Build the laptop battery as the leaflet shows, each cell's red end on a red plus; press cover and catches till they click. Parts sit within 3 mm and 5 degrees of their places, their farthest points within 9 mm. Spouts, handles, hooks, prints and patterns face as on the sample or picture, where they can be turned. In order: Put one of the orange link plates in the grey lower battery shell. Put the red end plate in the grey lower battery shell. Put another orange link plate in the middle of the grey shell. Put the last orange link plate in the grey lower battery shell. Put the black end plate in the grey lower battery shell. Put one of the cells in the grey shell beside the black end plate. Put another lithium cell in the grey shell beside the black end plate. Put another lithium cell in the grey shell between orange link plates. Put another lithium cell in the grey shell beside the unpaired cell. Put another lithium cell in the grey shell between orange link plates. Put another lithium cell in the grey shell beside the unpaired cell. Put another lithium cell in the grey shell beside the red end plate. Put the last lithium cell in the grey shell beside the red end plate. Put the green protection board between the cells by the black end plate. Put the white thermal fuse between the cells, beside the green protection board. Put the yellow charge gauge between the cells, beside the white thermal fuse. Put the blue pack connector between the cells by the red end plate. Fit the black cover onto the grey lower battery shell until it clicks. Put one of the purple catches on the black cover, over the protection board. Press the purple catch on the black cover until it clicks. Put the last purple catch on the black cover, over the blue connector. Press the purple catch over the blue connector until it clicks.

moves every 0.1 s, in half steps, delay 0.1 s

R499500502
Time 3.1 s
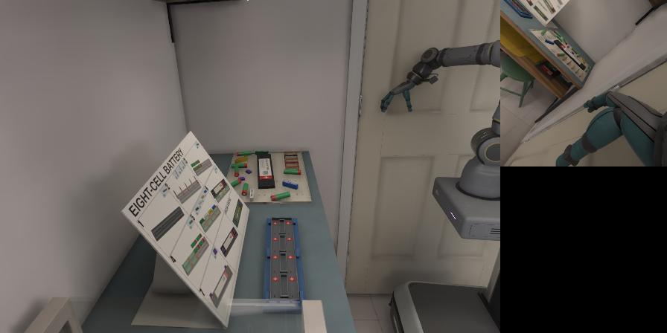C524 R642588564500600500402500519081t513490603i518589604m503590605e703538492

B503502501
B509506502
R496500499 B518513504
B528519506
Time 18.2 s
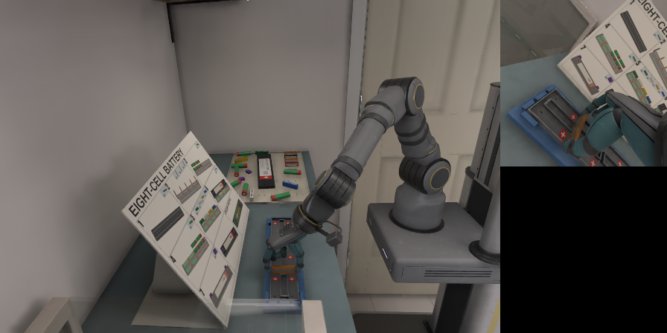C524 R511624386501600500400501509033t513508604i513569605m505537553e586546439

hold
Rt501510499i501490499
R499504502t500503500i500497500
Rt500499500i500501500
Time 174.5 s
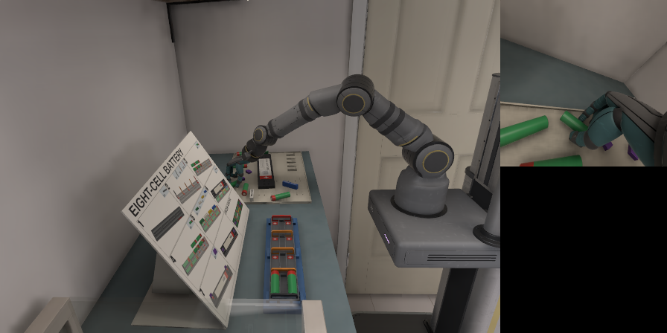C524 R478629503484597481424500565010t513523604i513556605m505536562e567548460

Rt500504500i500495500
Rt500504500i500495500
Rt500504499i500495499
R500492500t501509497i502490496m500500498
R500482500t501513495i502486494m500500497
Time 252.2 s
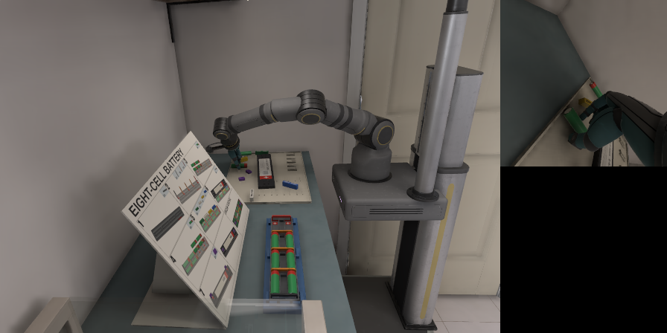C524 R482629542524597498507500600016t513520604i513560606m505537563e543562491

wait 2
R502488501
R502476501
R502466501
R502464501
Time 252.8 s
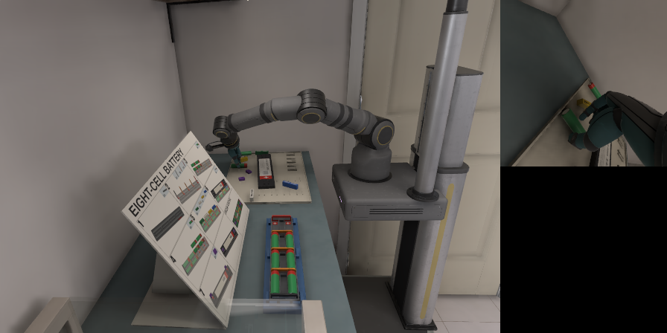C524 R482627542524597498507500600016t513520604i513560606m505537563e543561492

R499470502
R499476502
R500484503
hold
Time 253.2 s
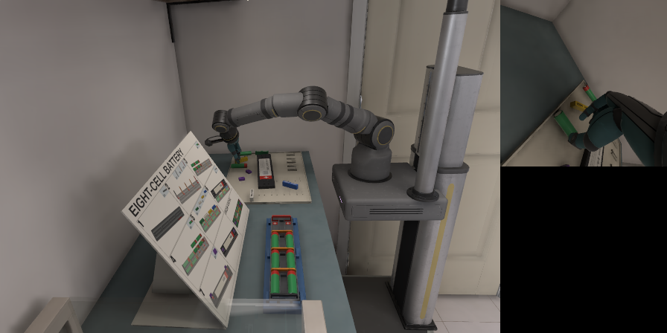C524 R481622542524597498507500600016t513520604i513560606m505537563e544560492

hold
hold
R500500500
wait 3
R500506500
R500514500501500498500
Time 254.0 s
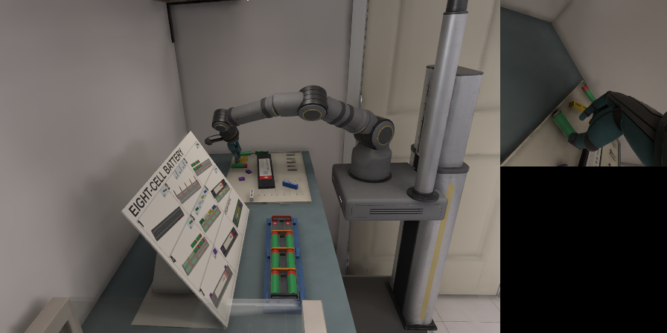C524 R482622542524597498507500600016t513520604i513560606m505537563e544559492

R500524500
R499528502
R500528503
R502526501
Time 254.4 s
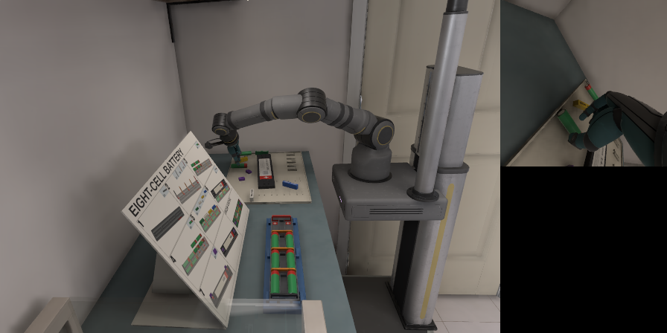C524 R481625542524597499507500600016t513520604i513560606m505537563e543561492

R502520501
R500514500
hold
hold
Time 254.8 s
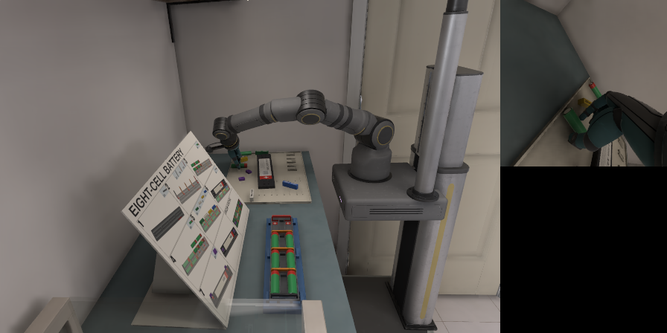C524 R482629542525597499507500600016t513520604i513560606m505537563e543562492

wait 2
R500502503t500505500i500494500
hold
Ri500494500
R500502500t500504500i500493500
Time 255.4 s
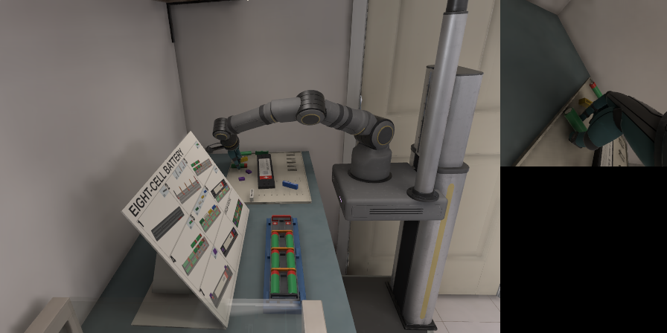C524 R482629542525597499507500600011t513523604i513556606m505537563e543562492

R500500500t500504500i500494500
Rt500502500
Rt500504499i501493498m500500499
Rt501509497i502488496m500500497
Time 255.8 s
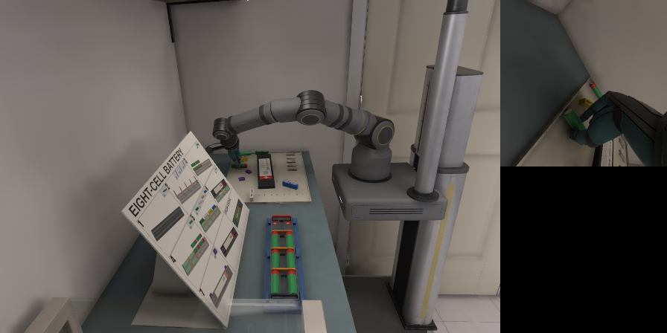C524 R481629542524597499507500600007t513525605i513553607m505537563e542563492

R500492500t502513496i503485494
R500482500t501510497i502490496m500500497
R502466501t501506498i501495498m500500497
R500456503t500506498
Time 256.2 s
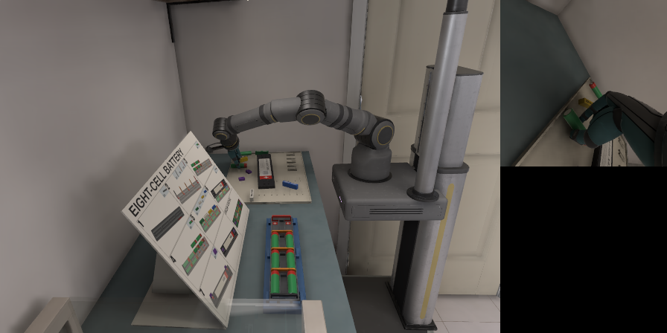C524 R481628542525597499507500600006t513525605i514550606m505537560e543562492

R500452503m500500497
R500456503
R499470502
R500484500
